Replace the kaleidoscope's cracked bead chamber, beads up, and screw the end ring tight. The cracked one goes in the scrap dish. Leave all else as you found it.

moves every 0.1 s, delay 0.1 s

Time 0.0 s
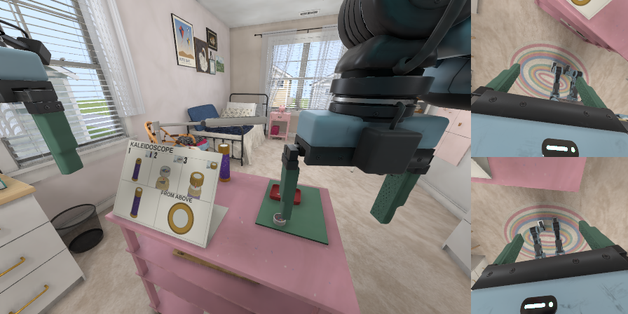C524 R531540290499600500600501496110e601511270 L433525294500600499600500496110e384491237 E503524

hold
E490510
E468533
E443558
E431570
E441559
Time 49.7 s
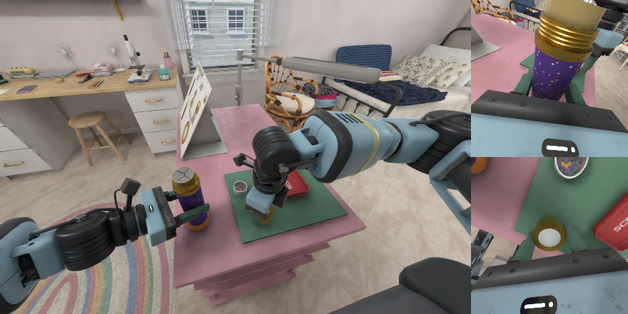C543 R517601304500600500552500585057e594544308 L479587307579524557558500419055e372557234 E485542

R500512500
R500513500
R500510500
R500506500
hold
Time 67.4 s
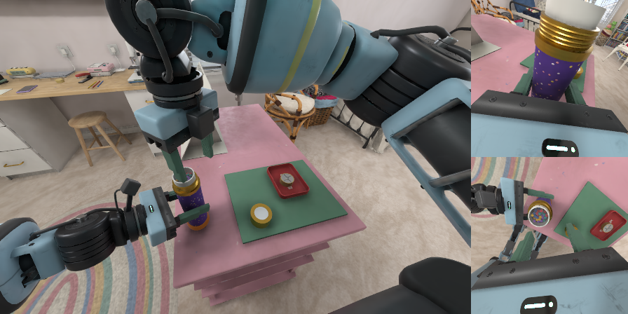C543 R483555303500600500552500585065e558519308 L479587307579524557558500419055e373557234 E485542

R554503500500500500509
R553509500
R547520500
R536533500
R523544501e528522497
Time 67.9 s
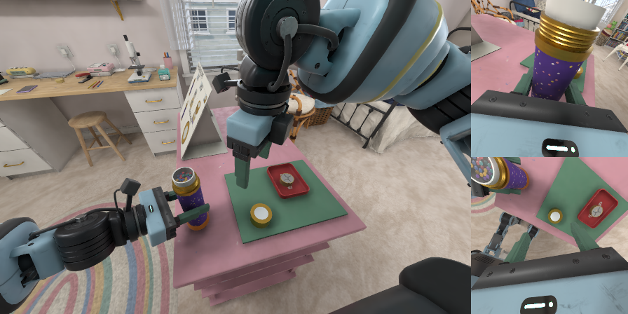C543 R511559304499600501552500585081e585524308 L479587307579524557558500419055e372557234 E485542

R511550500
R504550500
R501545500
R500536500499501500500
R500525500
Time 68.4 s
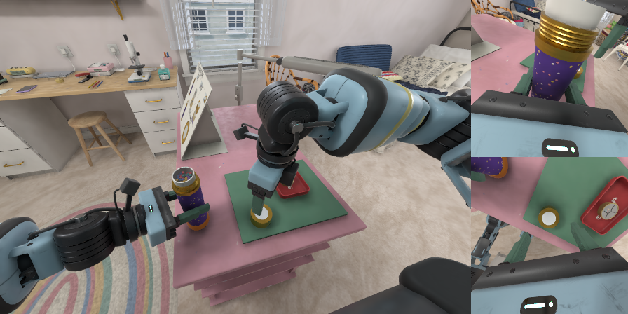C543 R517584304500600500552500585081e594537307 L479586307579524557558500419055e372557234 E485542

R500516500
hold
R500502500
hold
hold
R500508500
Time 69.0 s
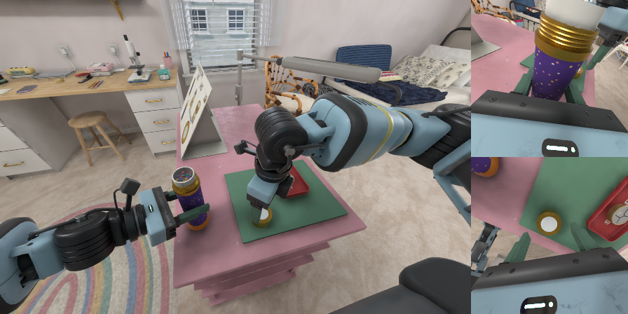C543 R517592304500600500553500585081e594541308 L479586307579524557558500419055e372557234 E485542

R499518499500500500494
R499525499e499509500
R499527500501500500492
R500523500
R501516500
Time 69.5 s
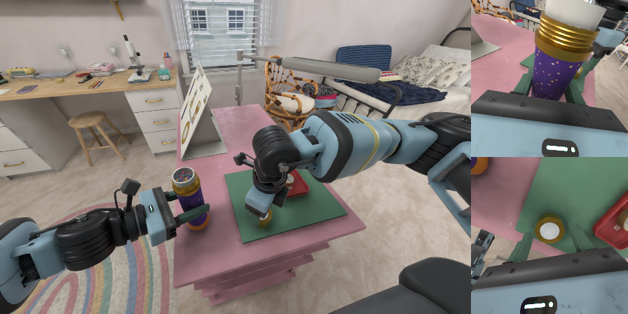C543 R517602304500600500553500585072e594546308 L479587307579524557558500419055e372557234 E485542

R500507500
R500502500
hold
R500500500500500500460
R500500500500500500460
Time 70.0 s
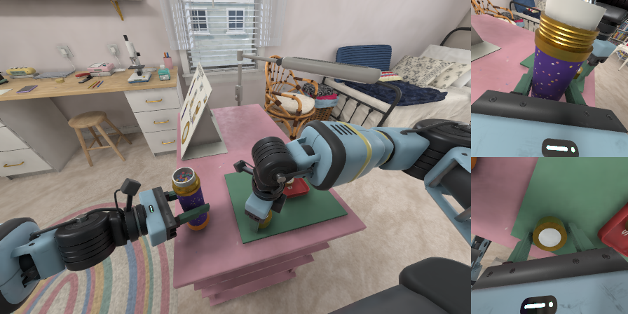C543 R517606304500600501553499585072e594548308 L479587307579524557558500419055e372557234 E485542

R500500500500500500460
R500500500499500500460
R500500500499500500490
R500500500500500500490
R500500500501500500490
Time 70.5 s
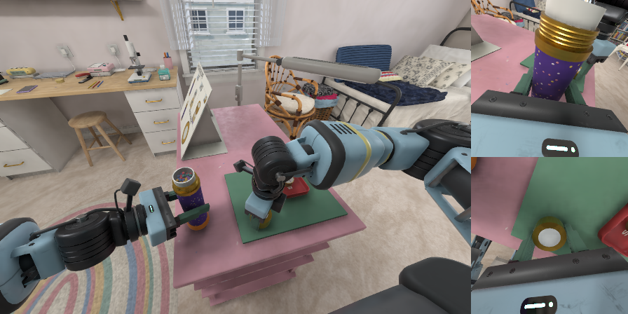C543 R517606304500600500553500585057e594548308 L479587307579524557558500419055e372557234 E485542

hold
hold
hold
hold
R500490500
R500479500
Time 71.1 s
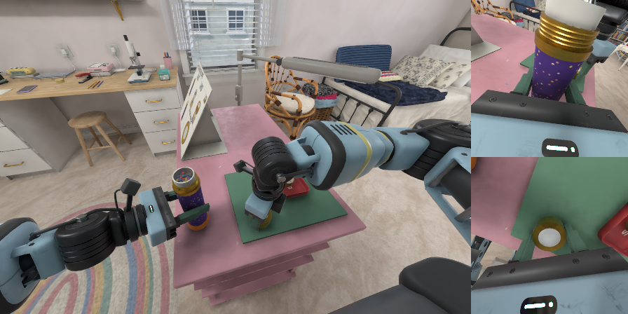C543 R517606304500600500553500585057e594548308 L479587307579524557558500419055e372557234 E485542

R500466500
R500457500499499500500
R500451501500496500500e498474500
R500449500500493500500e498472499
R500448500500491499500e496474499
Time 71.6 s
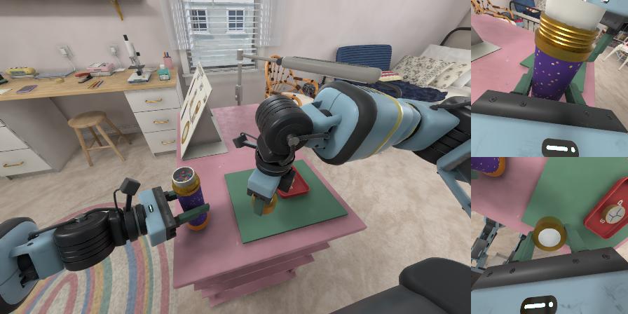C543 R517584304500600501550500587057e594538308 L479586307579524557558500419055e372557234 E485542

R499449500500491499500e494473499
R494451500500491499500e488476500
R486453500500491500500e482476501
R474463500499492500500e471478503
R463473500500492500500
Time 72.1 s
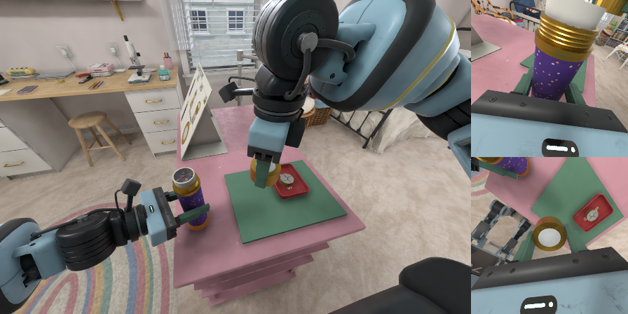C542 R514560304500600500536500593057e588525307 L479587308579524557558500419055e372558234 E485542

R454485500500491500500
R450495500500491500500
R449500500500492500500
R451501500501492501500e454496498
R457502500501493501500e461497496
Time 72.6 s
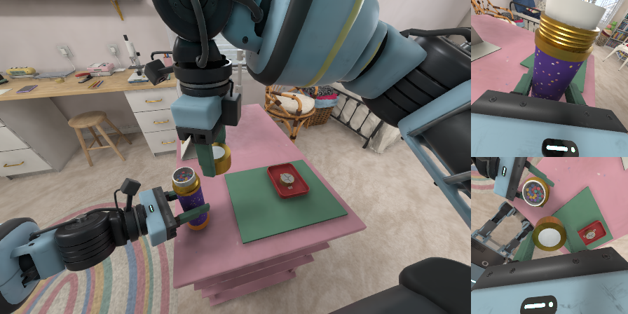C543 R488552303501600499519501598057e563519309 L479587307579524557558500419055e372557234 E485542

R465504500501495501500e469497495
R475511501500497500500e477503497
R485516500
R493517500
R498514500
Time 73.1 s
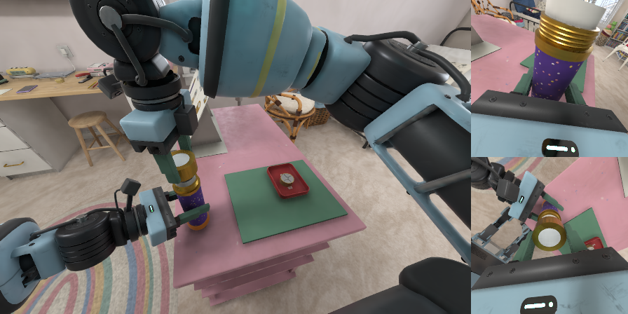C543 R474556303501600500512500599057e548520307 L479587307579524557558500419055e373557234 E485542

R500508500
hold
hold
R500503500
R500507500
R500508500
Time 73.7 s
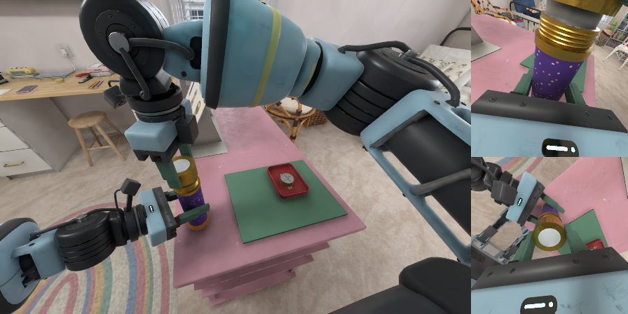C543 R473560303500600500512500599057e548522308 L479587307579524557558500419055e372557234 E485542

R500506500
R500505500
R500506500
R500505500500500501500
hold
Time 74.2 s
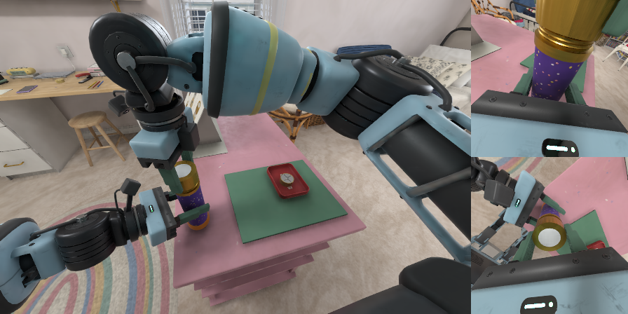C543 R473564303501600500512500599057e548524308 L479587307579524557558500419055e372557234 E485542

hold
hold
R500503500500523500500
R500503500500546500500
R500504500500554500500e501492498
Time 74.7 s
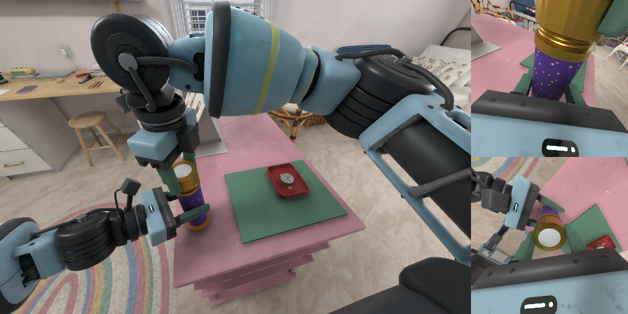C543 R473564303500600500535500594057e548524308 L479587307579524557558500419055e372557235 E485542

R500504500500555500500
R500504500500556500500
R500504500500556500500
R500504500500556500500
R500504500500555500500e501489497
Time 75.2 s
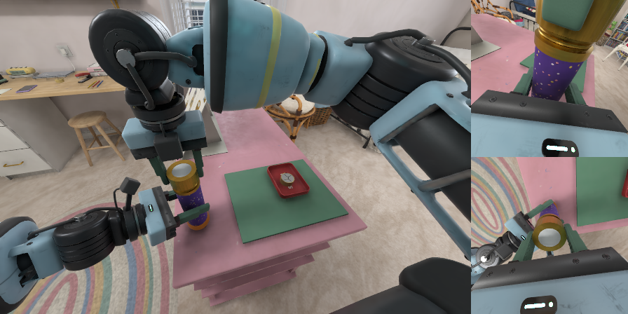C543 R473563303500600500598500519057e549519307 L479586307579524557558500419055e372556235 E485542

R500504500500555500500
R500504500500556500500
R500504500500556500500
R500504500500556500500e501489496
R500504500500556500500e500487495
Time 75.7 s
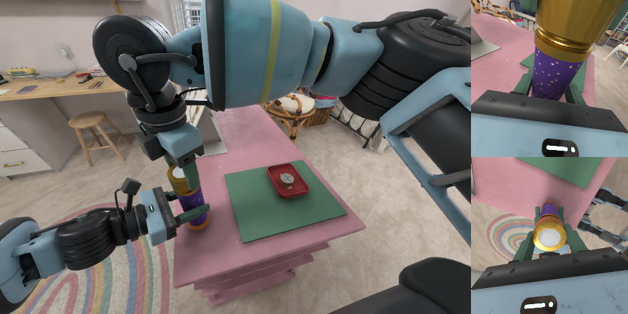C543 R473564303500600500567500426057e550514306 L479587308579524557558500419055e372557235 E485542

R500504500500556500500
R500504500500555500500
R500504499500555499500
R500504499500556499500e498487493
R500504500500556500500e498485492
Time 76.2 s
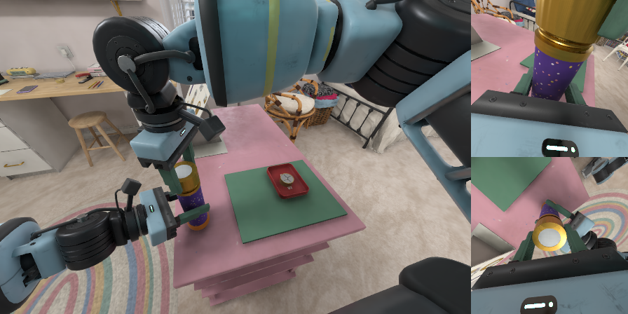C543 R473564303500600500470500404057e550508303 L479587308579524557558500419055e372557235 E485542

R500504500500556500500
R500504500500556499500
R500504499500555499500
R501504499500555500500e496485490
R501505499500556500500e495484488
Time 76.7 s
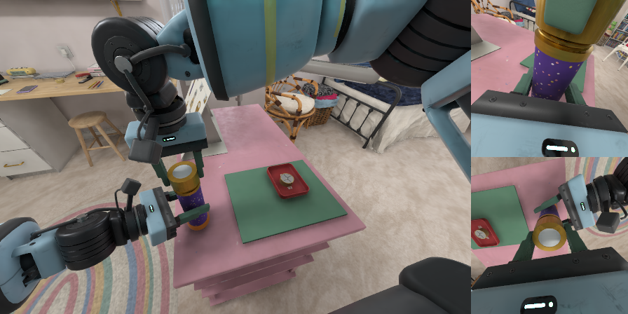C543 R473564303499600500403499476057e549501299 L479587308579524557558500419055e372557235 E485542

R500505499500556499500e494485488
R500505500500556499500e493486488
R500505500500556499500e493486487
R501504500500556500500
R501504499500552500500e494491490
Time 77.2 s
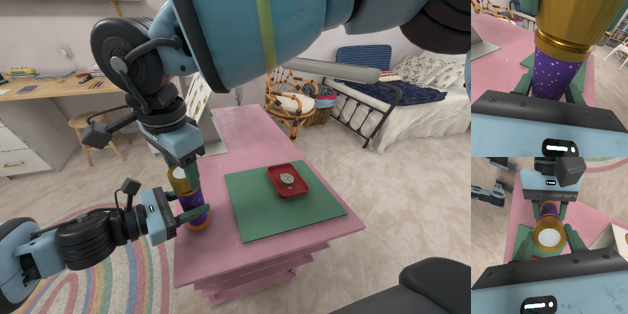C542 R473564303499600500430499572057e547492292 L479587308579524557558500419055e372557235 E485542

R500504499500533499500e496497496
R500504500500508499512e499503503
R500504499499479499500e505522520
R500504499499456499500e511542534
R500500501500446500500e510545532
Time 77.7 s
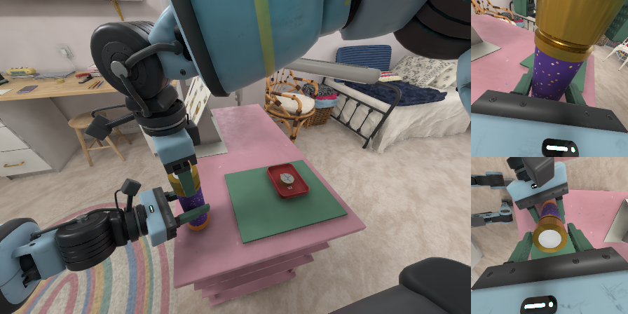C542 R473565303500600500442500582069e547493293 L479587307579524557558500419055e373558235 E485542

R500499501500445500500
R500499500500445500500
R500500500500444500500
R500500500500444500500
R500500500500444500500
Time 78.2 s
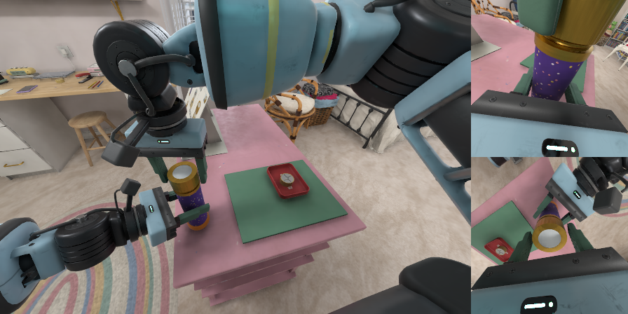C543 R473565303500600500400500491069e550509303 L479587307579524557558500419055e372557234 E485542

R499500500499444500500
R499500500500445499500
R500500500500445499500e498509503
R500500499500444500500e500505502
R500500500499445500500e500503501
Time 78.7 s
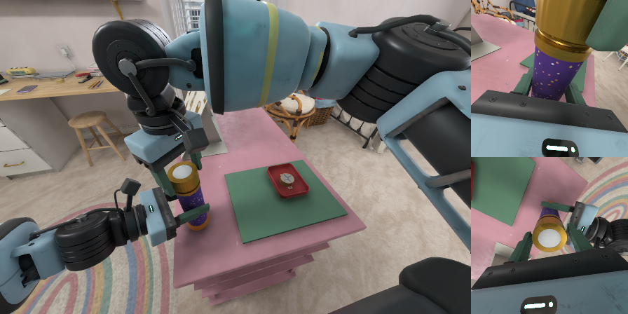C543 R473565303500600500458500409069e549515306 L479587307579524557558500419055e372557234 E485542

R500501500500446500500
R500501500500446500500
R500500500500445500500
R500500500500444500500
R500500500500444499500e498505501
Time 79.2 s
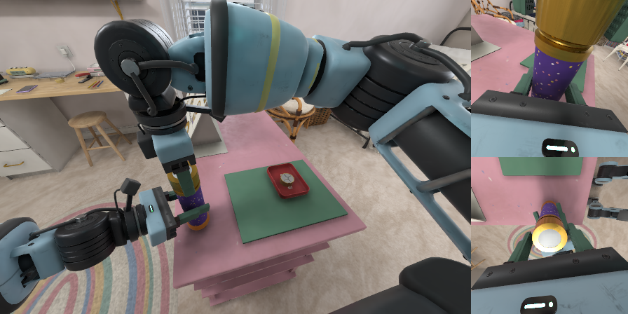C543 R473565303500600500556500417069e549519307 L479587307579524557558500419055e372557234 E485542

R500500500500445499500
R500499500500445500500
R500500500499444500500
R500500500500446499460
R500500500500465499460
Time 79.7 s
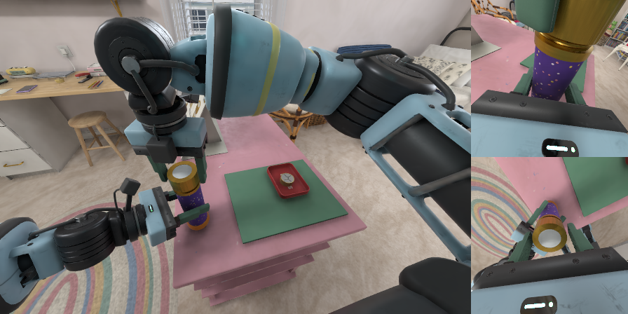C543 R473565303500600500600500506067e549523308 L479586307579524557558500419055e372557234 E485542

R500500499500487500460
R500500500500499500490
R500500500500501500490
R500500500500500500490
hold
hold
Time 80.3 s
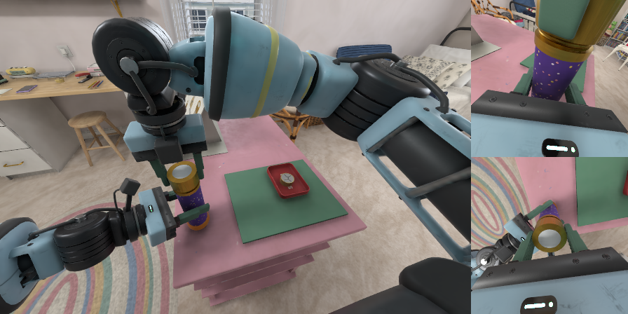C543 R473564303500600500596500527058e548525309 L479586307579524557558500419055e372557234 E485542

hold
R500500500500524500500
R500500500500547500500e501491498
R500500500500555501500
R500500500500555501500
R500501500500556500500
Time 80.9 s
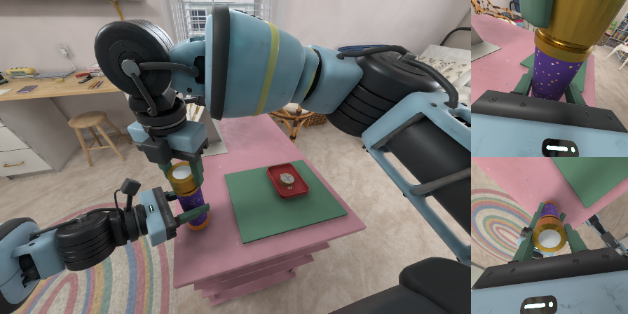C543 R473565303500600500596500473058e549523308 L479587307579524557558500419055e372557234 E485542

R500501500500556500500e500489497
R500501499500556500500
R500501500500556500500
R500501500500556500500
R500501500500556500500
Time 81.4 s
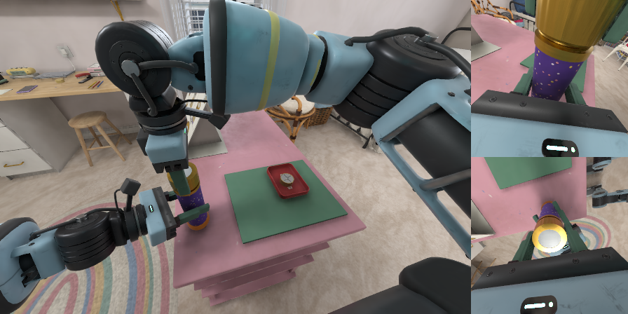C543 R473565303500600500514500401058e549518307 L479587307579524557558500419055e372557234 E485542

R500501500501556500500e499489496
R500501500501556500500
R500501500500556500500
R500501500500555500500e499486494
R500501500500555499500
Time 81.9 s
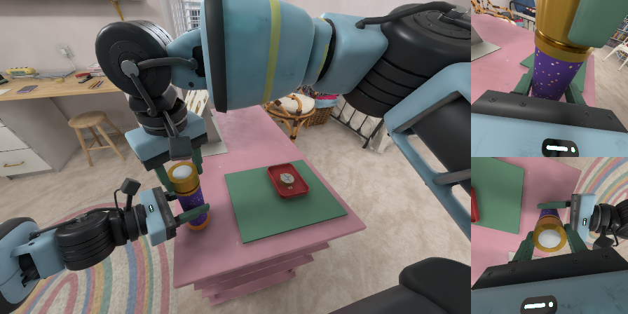C543 R473565303499600500428500431058e550513305 L479587307579524557558500419055e372557234 E485542

R500501500500556499500
R500501500500556499500
R501501500500556500500
R501501500500556500500e498485492
R501501500500556499500
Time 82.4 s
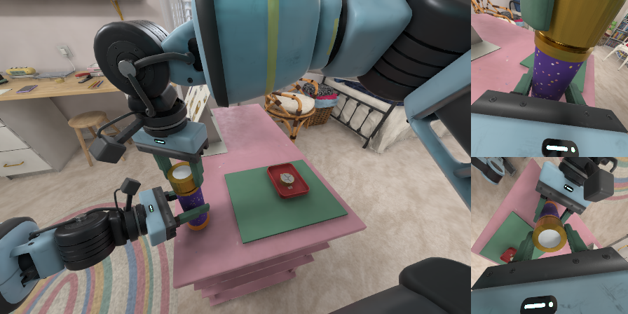C543 R473565303499600500407499537058e550506302 L479587307579524556558500419055e372557235 E485542

R500501500500556499500
R501501500500552499500
R501501500500532499500
R501501500500508499512
R500501500499479499500
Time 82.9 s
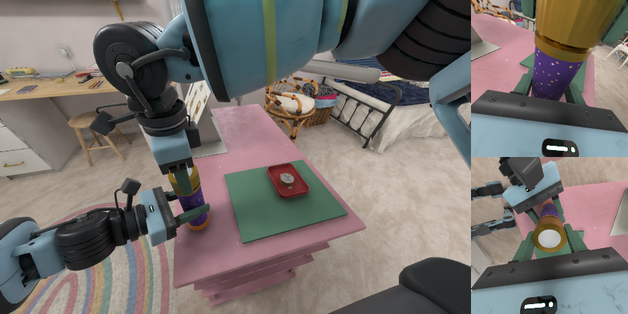C543 R473565303499600501462499593058e549499298 L479587307579524556558500419055e372557235 E485542

R500501500499456499500e502521513
R500499500500446500500
R500500500500444500500
R500499500500444500500
R500500500500444500500
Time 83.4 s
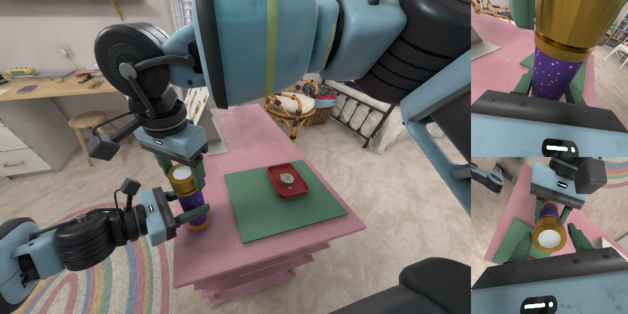C543 R473565303500600500410500543070e550507302 L479587307579524557558500419055e372557234 E485542

R500500500500444500500
R500500500500444499500
R500500500500444499500
R499500500500445500500
R499500500500446500500e499509503
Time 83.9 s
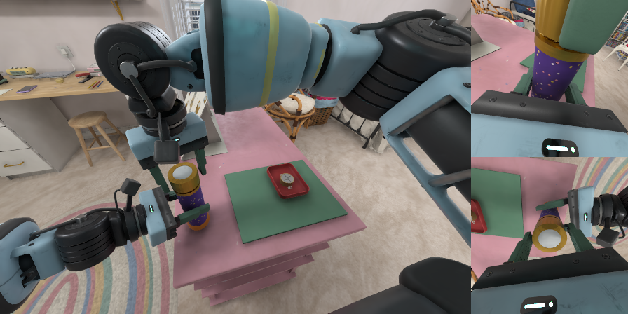C543 R473565303500600500418500443070e550514306 L479587307579524557558500419055e372557234 E485542

R500500500500446500500e499503501
R500500500500445500500
R500500500500445500500e499506502
R500500500500445499500
R500500500500444499500
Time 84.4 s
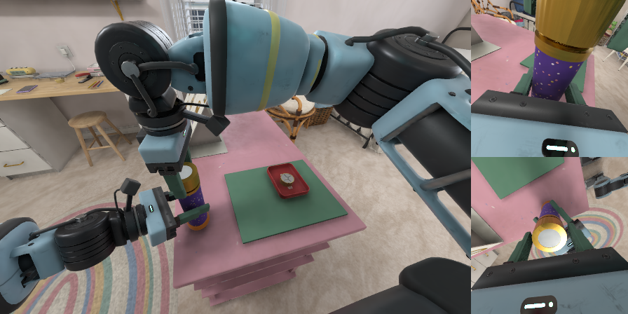C543 R473565303500600501516501401070e550518307 L479587307579524557558500419055e372557234 E485542

R500500500499444500500
R500500500499444500500
R500500500500444500500e498505501
R500501500500444500500
R500500500500445500500
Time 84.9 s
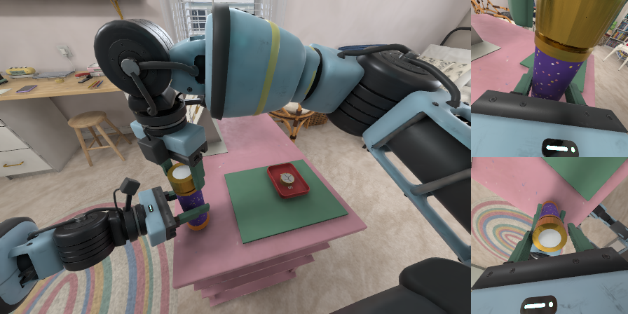C543 R473565303500600500590500456070e549522308 L479586307579524557558500419055e372557234 E485542

R500500500500447499460
R500500500500465499460
R500500500500490500460
R500500500500519500490
R500500500500543500490e501491498
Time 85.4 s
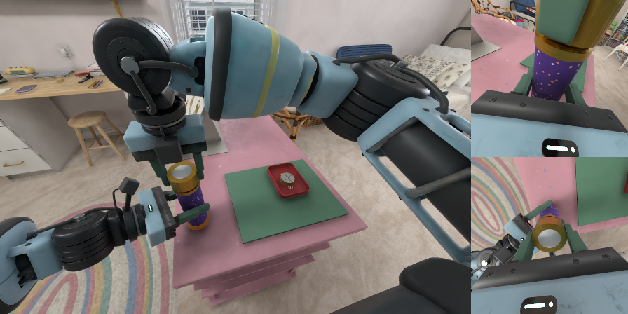C543 R473564303500600500598500521058e548525309 L479586307579524557558500419055e372556234 E485542

R500500500500554500490
R500500500500556501500
R500500500500556500500
R500500500500556500500
R500500500501556500500
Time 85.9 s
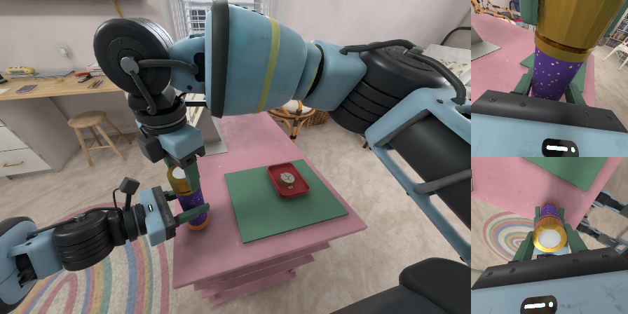C543 R473565303500600500571500429057e549521308 L479586307579524557558500419055e372556234 E485542

R500500500501556500500e501488497
R500500500500556500500
R500501500500556500500
R500501500500556500500
R500501500500556500500e499489496
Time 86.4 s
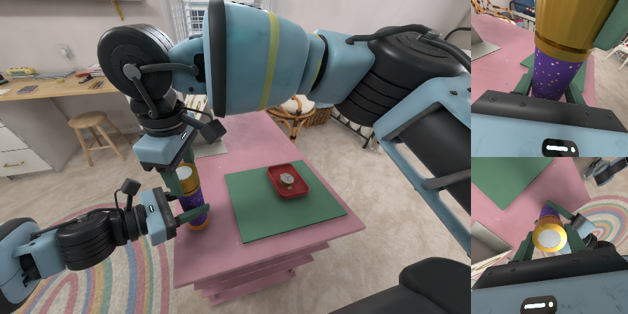C543 R473566303500600500474500403057e550517307 L479587308579524557558500419055e372557234 E485542

R500501500500556500500
R500501500500555500500
R500501500500555499500
R500501500500556499500e499487494
R501501499500556500500
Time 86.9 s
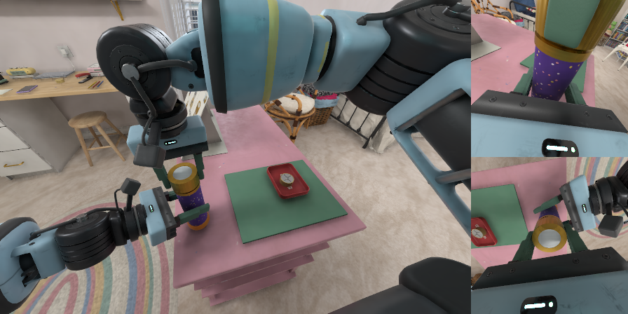C543 R473566303500600500403500474057e550512305 L479587307579524556558500419055e372557234 E485542

R501501499500556500500
R500501500500556500500e498485492
R500501500499556499500
R500501500499556500500
R501501500500553500500
